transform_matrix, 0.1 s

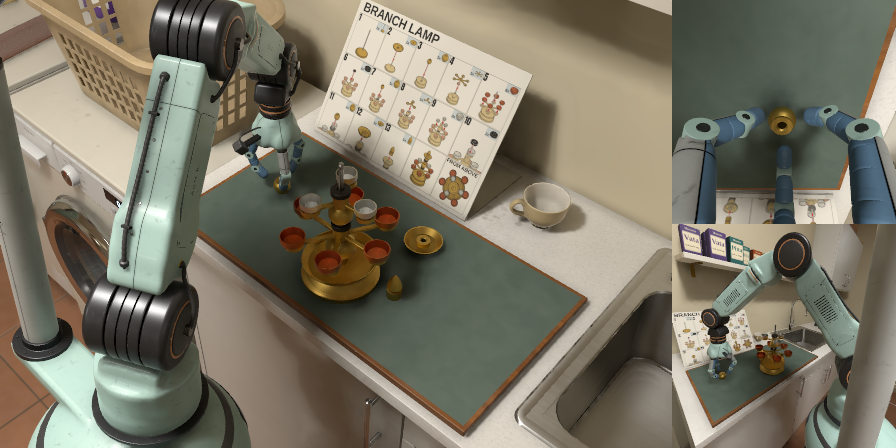R 444 235 58, 0 0 -100, 50 87 0, 46, tips 0 -31 147, 27 15 147, -27 16 147. Base. Camera -315 -627 1014, 53 49 -69, 68 -73 0
matrix: -0.866 0.501 -0.004 0.444 0.501 0.866 0.000 0.235 0.003 -0.002 -1.000 0.058; gripper: 0.046; thumb: 0.000 -0.031 0.147; index: 0.027 0.015 0.147; middle: -0.027 0.016 0.147
base: 0.000 0.000 0.000

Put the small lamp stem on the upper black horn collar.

matrix: -0.866 0.501 -0.003 0.445 0.501 0.866 0.000 0.235 0.003 -0.001 -1.000 0.041; gripper: 0.033; thumb: 0.000 -0.021 0.147; index: 0.019 0.011 0.147; middle: -0.020 0.012 0.147
